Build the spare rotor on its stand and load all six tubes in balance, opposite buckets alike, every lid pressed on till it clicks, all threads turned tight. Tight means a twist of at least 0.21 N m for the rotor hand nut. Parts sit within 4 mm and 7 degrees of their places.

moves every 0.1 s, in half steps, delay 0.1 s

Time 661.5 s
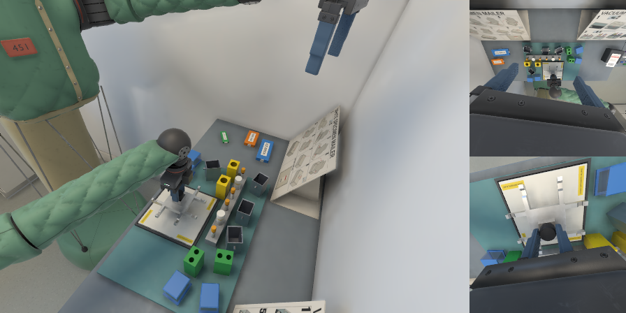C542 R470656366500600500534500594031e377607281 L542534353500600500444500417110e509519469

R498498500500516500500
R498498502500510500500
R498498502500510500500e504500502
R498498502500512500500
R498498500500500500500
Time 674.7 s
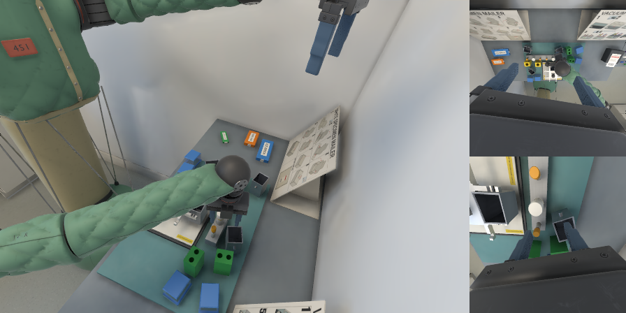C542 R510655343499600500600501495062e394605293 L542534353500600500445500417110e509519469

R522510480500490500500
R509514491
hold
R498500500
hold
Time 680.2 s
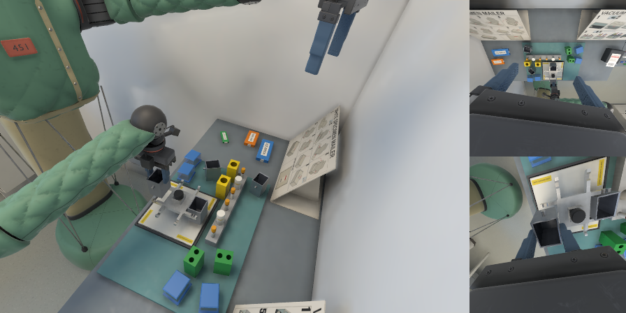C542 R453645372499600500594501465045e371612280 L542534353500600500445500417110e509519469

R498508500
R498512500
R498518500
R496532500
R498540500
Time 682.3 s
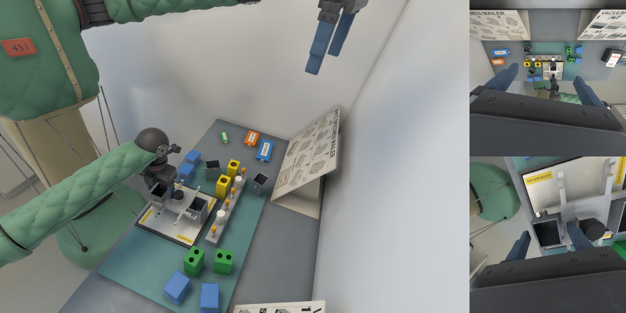C542 R453661372499600500594501465072e367618282 L542534353500600500445500417110e509519469

R498440500
R507442511500496500500
R522460524500490500500
R546480544500480500500
R571492566500470500500
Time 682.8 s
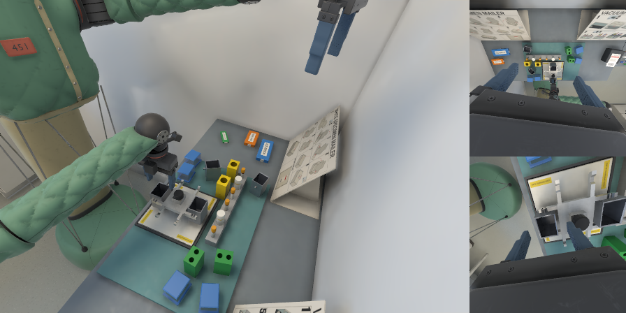C542 R457649375499600500595501469072e376613284 L542533353500600500445500417110e509519469

R589496584500462498500
R598496595500458498500
R600498597500458498500
R598498595500458498500
R589506586500462498500
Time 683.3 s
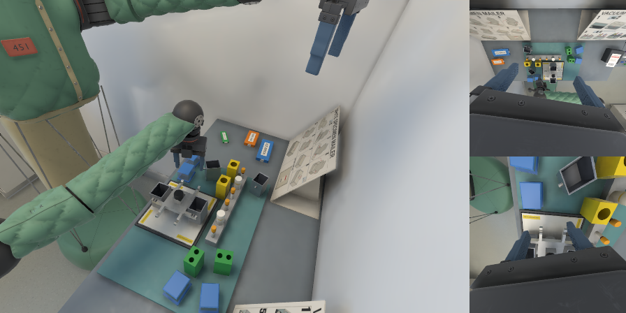C542 R480649397499600500600501503072e403609304 L543534353500600500444500417110e509519469

R573520568500470498500
R548532544500478498500
R524534522
R507524507500496496500
R500512502
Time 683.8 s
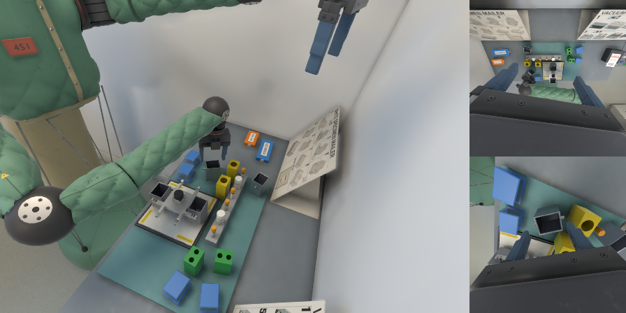C542 R495656410500600500597500523072e412609316 L542534353500600500444500417110e509518469

hold
R496496500500500500500
R498496500
R498504500
R498520498
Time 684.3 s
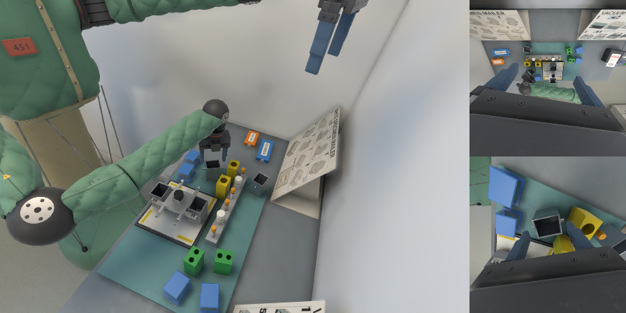C542 R495657411500600500597500524072e412609316 L542533353500600500445500417110e509519469

R496530498
R496532498
R496524500
R498512500
hold
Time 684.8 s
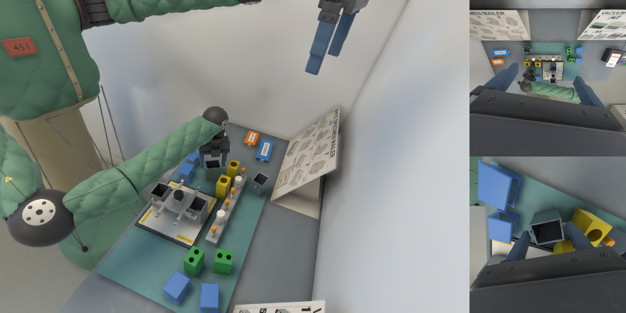C542 R495664410500600500597500524072e410612316 L542534353500600500445500417110e509519469

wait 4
R496496500
hold
R496496500
hold
hold
R498496498500500500477
hold
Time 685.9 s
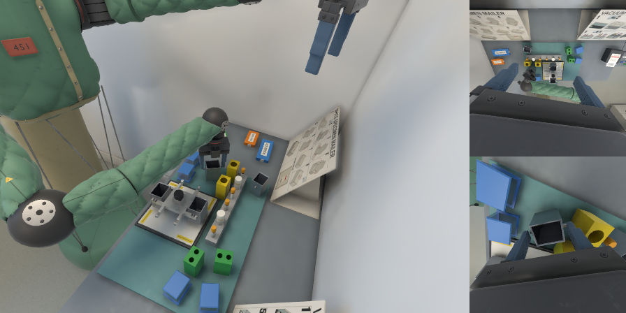C542 R495664410500600500597500524072e410612316 L542534353500600500445500417110e509519469

R496498500
hold
hold
hold
R496490500500502500493
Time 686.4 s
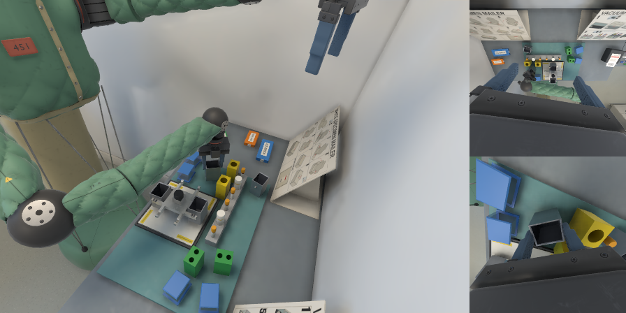C542 R495664410500600500597500524055e410612316 L542534353500600500445500417110e509519469

R496478498
R491452485500504500504
R479422464500510500500
R465398437500518500500e477460440
R453386412500524500500
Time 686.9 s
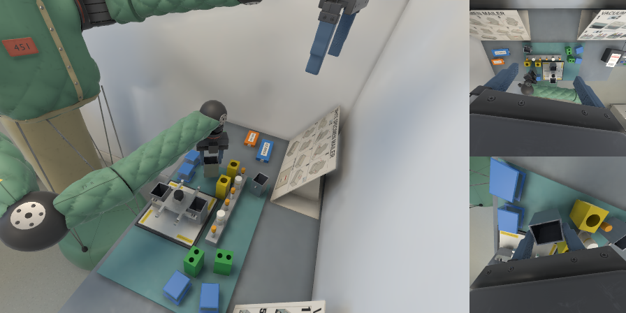C542 R491651403501600500599500517055e408607309 L542534353500600500444500417110e509519469

R444396397500528500500
R441420389500530500500
R439450389500532500500
R439474389500532502500
R439490387500532502500
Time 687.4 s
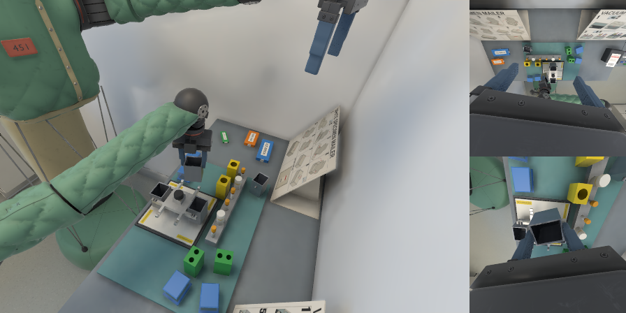C542 R479634379501600500600499493055e395601292 L542533353500600500445500417110e509519469

R439498389500530500500
R443498393500530500500
R449498409500526500500
R463512437500518500500
R479534462500510500500
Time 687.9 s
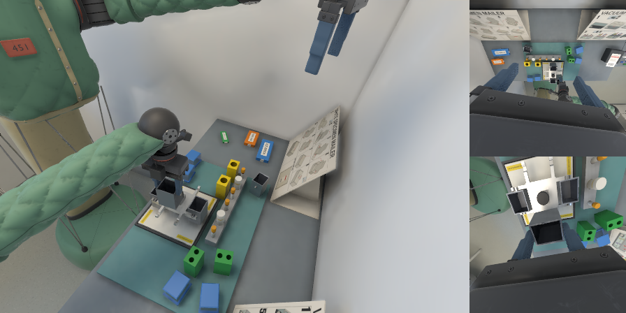C542 R465635351501600500594499467055e368602274 L542533353500600500445500417110e509519469

R491544483500504502500
R496540496
R498528502498500500500
hold
hold
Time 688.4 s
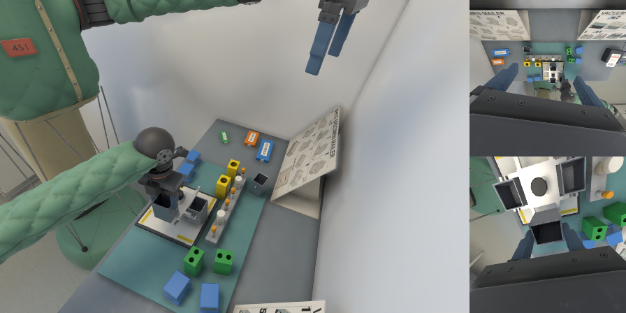C542 R464644349500600499594500465055e364605274 L542534353500600500445500417110e509519469

hold
hold
hold
R500496502
hold
R500496502
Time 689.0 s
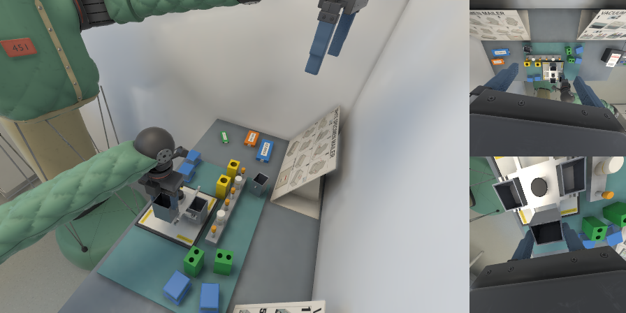C542 R464644349500600499594500465055e364605274 L542534353500600500445500417110e509519469

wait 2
R498506502
R496518502500502500500
R496524502
R498524502
R498530502
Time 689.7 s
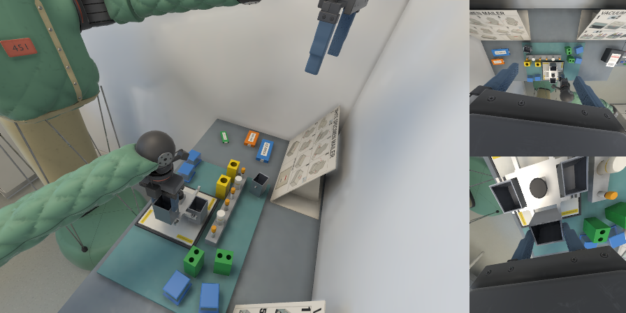C542 R464648349500600499594500465055e364608274 L542534353500600500445500417110e509519469

R498540502
R498546500e497516508
R498546502
R498536502
R498524502
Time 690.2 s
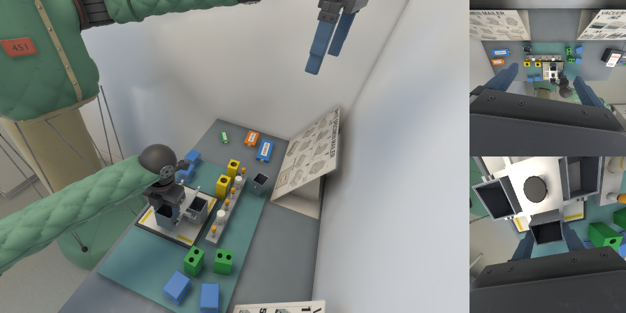C542 R464658350500600499594500465055e362611275 L542533353500600500445500417110e509519469

R498510500
hold
hold
R498496500
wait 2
R498496502
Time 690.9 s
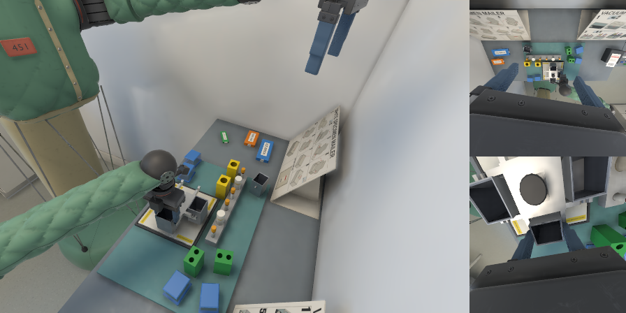C542 R464661350500600499594500465055e362612276 L542534353500600500445500417110e509519469

R498498502500500500512
hold
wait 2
R498492500
R498480500
R500464502
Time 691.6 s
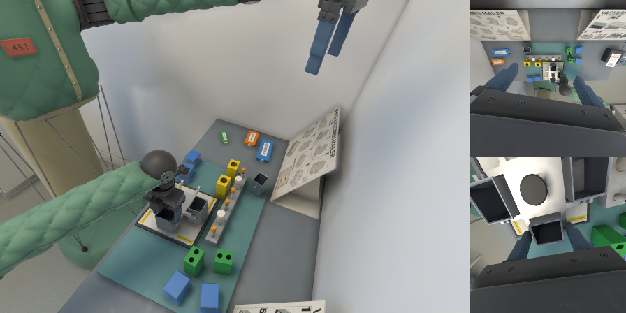C542 R464661350500600500594500465067e362612276 L542534353500600500445500417110e509519469

R504446504
R515442511
R536456525500502500500
R561476537500506500500
R584490551500508500500
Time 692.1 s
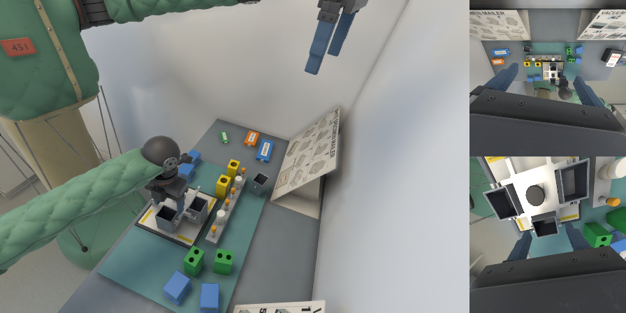C542 R469650353500600500593500464067e371609279 L542533353500600500445500417110e509519469

R597496558500508500500
R601498565500508498500
R601498563500510498500
R601496563500510498500
R601496563500510498500
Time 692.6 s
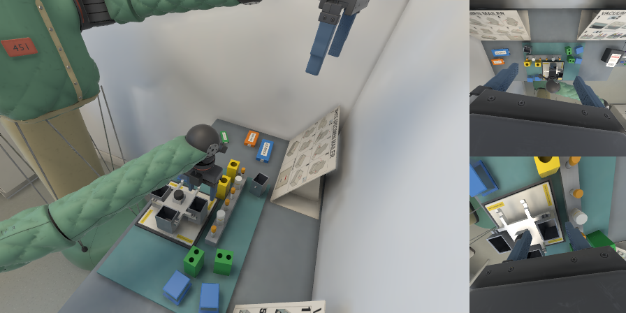C542 R494650368500600500590500456067e395609297 L542534353500600500444500417110e509519469

R601496561500508498500
R601496559500508498500
R601496561500510498500
R603498563500510498500
R599498558498510498500
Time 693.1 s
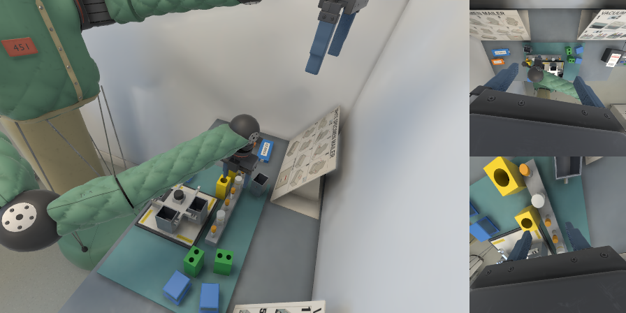C542 R518649383500600500587501450067e413606314 L542534353500600500444500417110e509519469

R592502554498508498500
R575516544500506498500
R553530533500506498500
R529534516
R510526505
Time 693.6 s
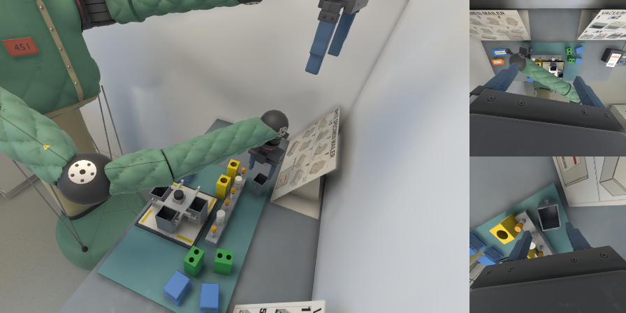C542 R540653396499600500583501444067e428601337 L542534353500600500444500417110e509518469

R500514500
R498502500
hold
hold
hold
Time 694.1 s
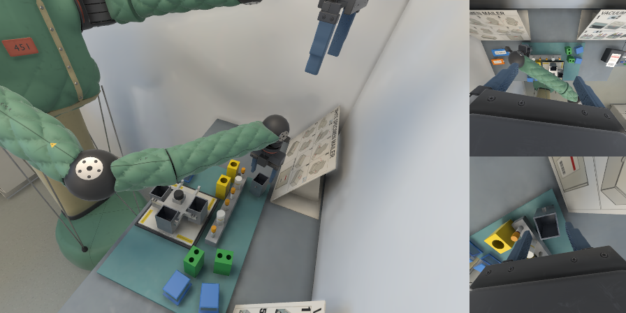C542 R542657396500600500583500444067e428602339 L542533353500600500445500417110e509518469

hold
R494496498
hold
hold
hold
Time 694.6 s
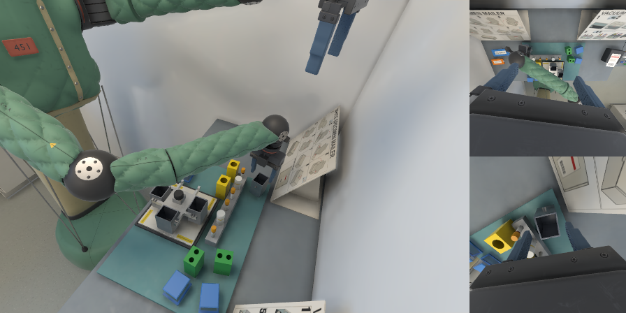C542 R542657396500600500583500444067e428602339 L542534353500600500445500417110e509518469

hold
R498512500500500500495
R496526500
R496534500
R498528500
R498516500
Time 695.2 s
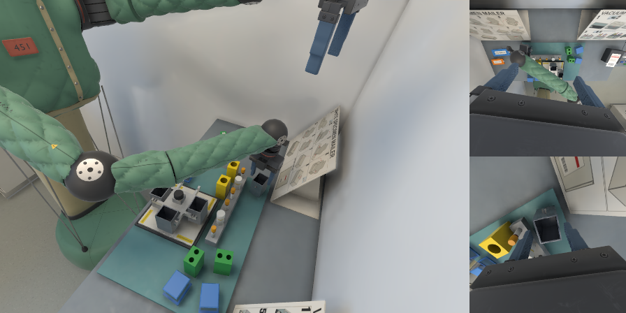C542 R542663396500600500583500444062e427605340 L542534353500600500445500417110e509518469

hold
hold
R496496500
R496496500500500498477
hold
hold
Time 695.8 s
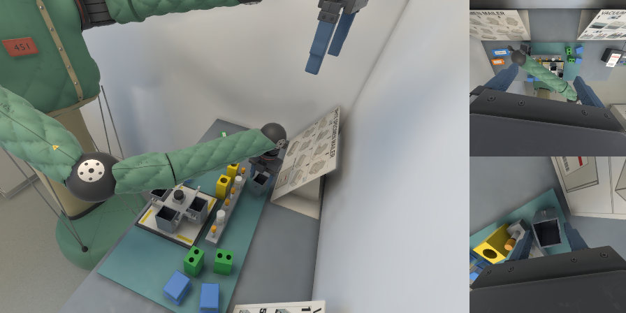C542 R541665396500600500583500444056e427605340 L542534353500600500445500417110e509518469

hold
R498494500
R498484500500500500493
R498466500
R496434500500500500504
R494408499
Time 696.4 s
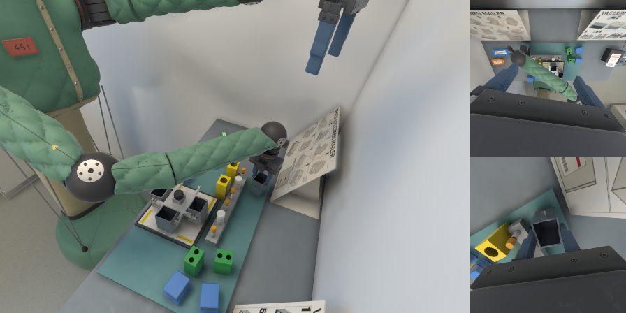C542 R542662396500600500583499444045e427604339 L542534353500600500445500417110e509518469

R488398497500494500500
R476412496500484500500
R453436490500464500500
R425466486502444500500
R402484478502424502500
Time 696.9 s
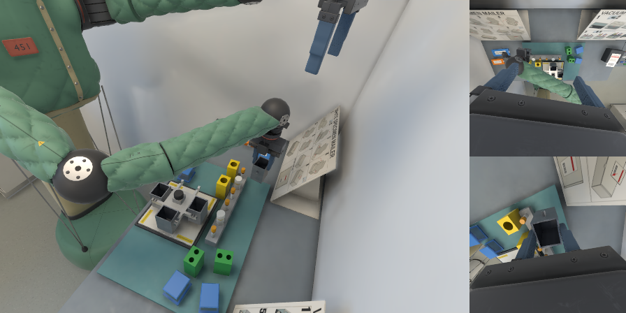C542 R535641395501600499591499459045e425596327 L542534353500600500444500417110e509518469

R388492477500414502500
R380496476500408500500
R379498478500408500500
R378500476500406502500
R379498478500406502500
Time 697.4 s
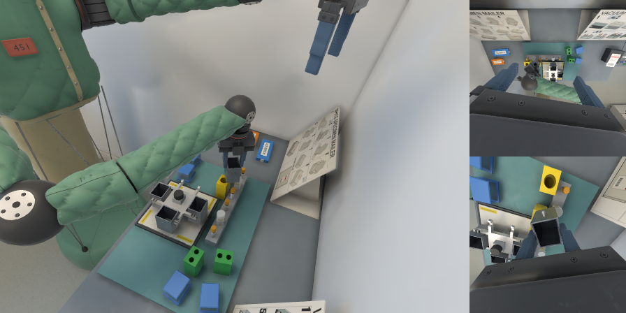C542 R507640389501600500594499534045e410596304 L542533353500600500445500417110e509518469

R380498476500406502500
R385498478500412502500
R401502480500424502500
R423504486500440500500
R453512492500464500500
